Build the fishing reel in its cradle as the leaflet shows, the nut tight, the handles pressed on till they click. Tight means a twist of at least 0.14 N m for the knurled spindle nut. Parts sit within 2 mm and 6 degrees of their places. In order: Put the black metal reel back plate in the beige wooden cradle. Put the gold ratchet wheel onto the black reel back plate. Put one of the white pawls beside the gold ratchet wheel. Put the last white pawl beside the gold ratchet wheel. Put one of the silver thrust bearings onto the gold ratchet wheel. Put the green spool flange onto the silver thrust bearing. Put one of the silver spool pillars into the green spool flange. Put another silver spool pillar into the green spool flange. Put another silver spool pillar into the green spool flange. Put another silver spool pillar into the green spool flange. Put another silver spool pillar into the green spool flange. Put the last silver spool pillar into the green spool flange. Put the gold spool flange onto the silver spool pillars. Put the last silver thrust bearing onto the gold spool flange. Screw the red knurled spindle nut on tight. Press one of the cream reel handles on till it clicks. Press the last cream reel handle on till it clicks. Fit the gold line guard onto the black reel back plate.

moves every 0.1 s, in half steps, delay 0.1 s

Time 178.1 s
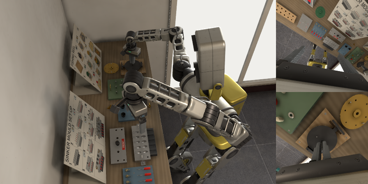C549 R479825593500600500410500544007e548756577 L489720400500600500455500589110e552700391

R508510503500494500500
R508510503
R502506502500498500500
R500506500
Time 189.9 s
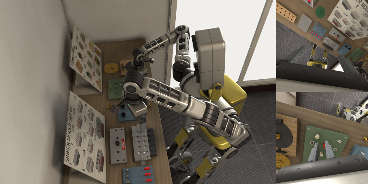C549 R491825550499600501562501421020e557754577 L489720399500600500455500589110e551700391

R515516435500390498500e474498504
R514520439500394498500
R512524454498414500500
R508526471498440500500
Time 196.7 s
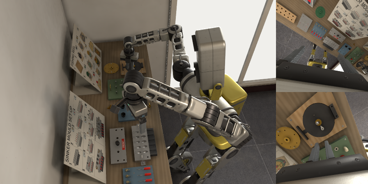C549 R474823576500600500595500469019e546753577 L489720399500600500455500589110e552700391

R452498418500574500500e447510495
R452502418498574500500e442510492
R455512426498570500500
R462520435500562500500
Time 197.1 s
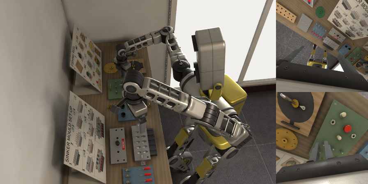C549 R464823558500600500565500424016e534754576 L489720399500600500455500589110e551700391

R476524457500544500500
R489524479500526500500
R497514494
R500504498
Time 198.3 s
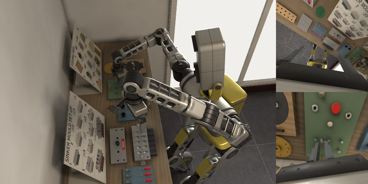C549 R459828550500600500541500409016e525755574 L489720399500600500455500589110e551700391

R500522500
R500522500
R500520500
R500514500
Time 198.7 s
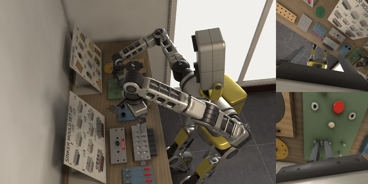C549 R459833550500600500543500410016e524756573 L489720399500600500455500589110e551700391

hold
hold
R500498500500500500484
hold
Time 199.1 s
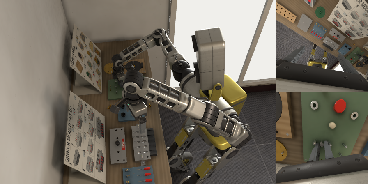C549 R459834550500600500543500410016e523756573 L489720399500600500455500589110e551700391

hold
hold
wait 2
R500484500
R500464500500502500500
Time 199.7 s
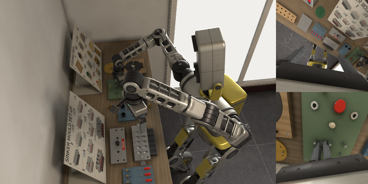C549 R459834550500600500543500410009e523756573 L489720399500600500455500589110e551700391

R500438502500514500500
R503418506500532500500
R509410521500556500500e525504509
R516412540500576500500
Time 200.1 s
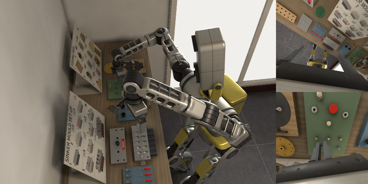C549 R459822550500600500532500405009e527755574 L489720399500600500455500589110e551700391

R523428563500584498500
R532450582500586498500
R535472592500586500500e548496507
R538490598500586500500e545498506
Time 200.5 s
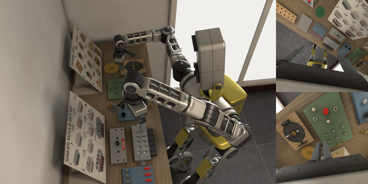C549 R464806563500600500473500404009e535754576 L489720399500600500455500589110e551700391

R538506600500586500500e541502504
R538520598502586500500e535500501
R538530594502584500500e526500500 Le500502498
R535538588500582500500e518504501
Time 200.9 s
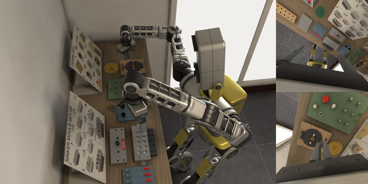C549 R472807584500600500420500440009e544754577 L489720399500600500455500589110e551701391

R526546567500568500500e510506501
R516556544502550500500
R507568521502526500500
R501574506
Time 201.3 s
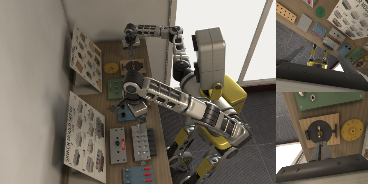C549 R478817599500600500401500487009e547755577 L489720400500600500455500589110e551700391

R500562500
R500544500
R500522498
R500506498500500500500
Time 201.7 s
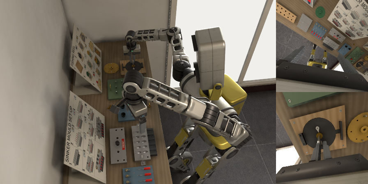C549 R479830600500600500400500490009e545757577 L489720399500600500455500589110e551700391

hold
hold
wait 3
R503506504e504508499
R507510507
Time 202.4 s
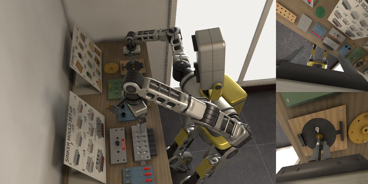C549 R479831600500600500400500490009e545757577 L489720399500600500455500589110e551700391

R505510505
R502508502
R500508500
R498506500
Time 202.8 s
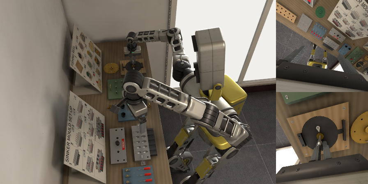C549 R480833601500600500400500490009e545758577 L489720399500600500455500589110e551701391

R500506500
R500506500
R500504500
hold
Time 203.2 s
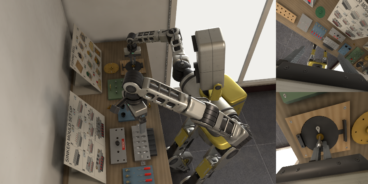C549 R480834601500600500400500490009e545759577 L489720399500600500455500589110e551701391

hold
R500500500500500500510
hold
hold
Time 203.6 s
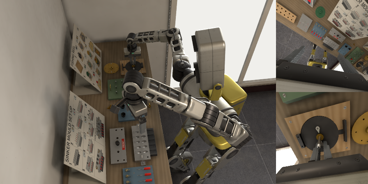C549 R480834601500600500400500490019e545759577 L489720399500600500455500589110e551701391

hold
R500498500
R500484500
R500466500
R502446500
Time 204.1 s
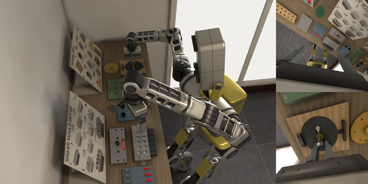C549 R479832601500600500400500490019e545758577 L489720399500600500455500589110e551701391

R502432498e514490500
R501436492500506500500e512494500
R501450480500514500500
R505472451500526500500
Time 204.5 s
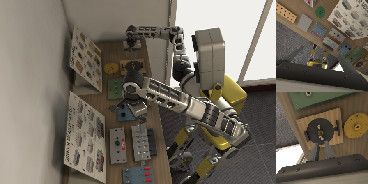C549 R480819599500600500400500493019e548756577 L489720399500600500455500589110e551700391

R510490426500538500500
R511506409500544500500e524498499
R513516403498548500508e520504499
R510526402498548500500e508502499
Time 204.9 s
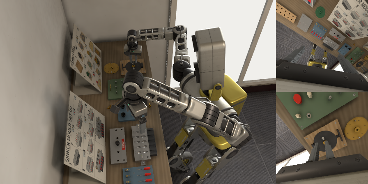C549 R482817583500600501402500521019e553754577 L489720399500600500455500589110e551700391

R511536406498548500500
R510548416498546498500
R507552432498542498500
R504546459498530500500e488508502
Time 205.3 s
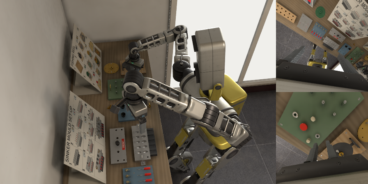C549 R484826564500600500416500554027e554754577 L489720399500600500455500589110e551700391

R501536482500518500500e490510501
R501520494500508500500
hold
hold
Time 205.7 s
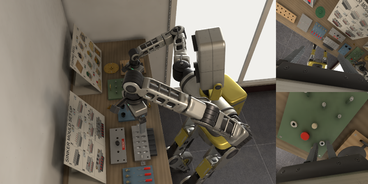C549 R484832560500600501423500563027e551755577 L489720400500600500455500589110e551700391

hold
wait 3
R500504500
R500510500
R500512500
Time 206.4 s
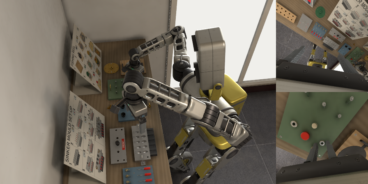C549 R484832560500600500423500563027e551755577 L489720399500600500455500589110e551700391

R500510500
hold
hold
R500500500500500500473
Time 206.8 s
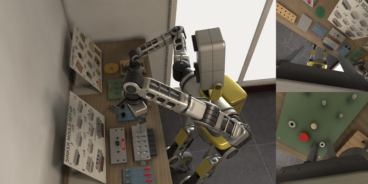C549 R485834560500600500423500563027e550755577 L489720399500600500455500589110e551700391

hold
hold
hold
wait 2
R500486502
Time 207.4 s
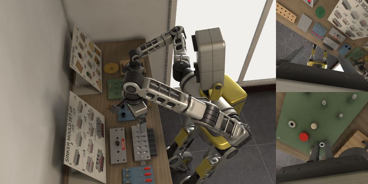C549 R485834560500600500423500563017e550755577 L489720399500600500455500589110e551700391

R499468506
R499450520
R497440539e522498499
R494440559e514500498
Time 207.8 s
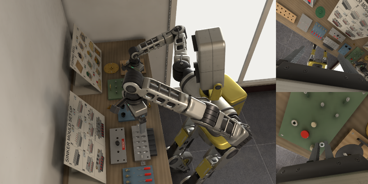C549 R484828562500600500423500563017e552754577 L489720399500600500455500589110e551700391

R490446574e506498499
R490458584e500498500
R490470588e496500501
R492486584
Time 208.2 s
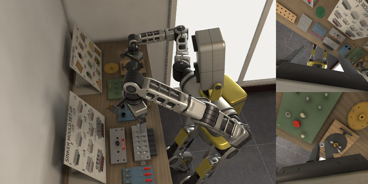C549 R483817575500600500423500563017e554754577 L489720399500600500455500589110e551700391

R492500572
R495514547
R497522523
R499514508
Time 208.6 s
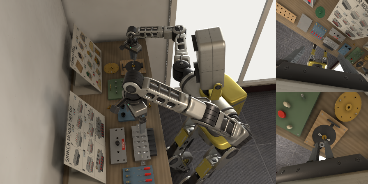C549 R481816592501600500423501563017e551754577 L489720400500600500455500589110e551700390

hold
R500500500
hold
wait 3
R496506503
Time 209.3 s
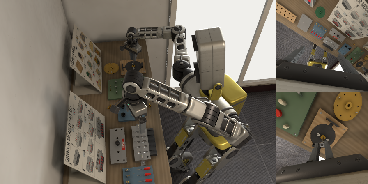C549 R481818593500600500423500563017e551754577 L489720399500600500455500589110e551700391

R495512507
R495514507
R498512502
R500512498
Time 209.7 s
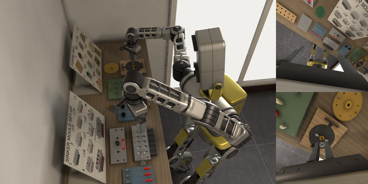C549 R480820594500600500423500563017e550755577 L489720400500600500455500589110e551700391

R500512498
R500512500
R500512500
hold
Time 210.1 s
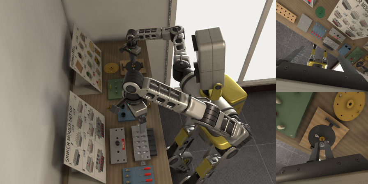C549 R480822594500600500423500563017e549755577 L489720399500600500455500589110e551700391

hold
hold
R500516500e500510500
R500532500
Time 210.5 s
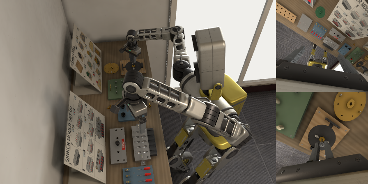C549 R480823594500600500423500563017e549755577 L489720399500600500455500589110e551700391

R500540500
R500538500
R500528500
R500518500
